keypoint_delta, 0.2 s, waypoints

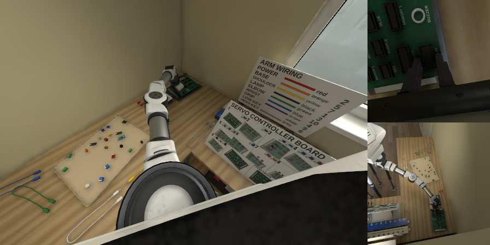R -28 650 736, 23 95 20, 65 0 -76, 25. Base. Head -15 55. Camera 688, 0 82 57, 100 0 0

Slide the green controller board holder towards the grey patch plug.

R514500499514500482482500520 B500500500 E501497
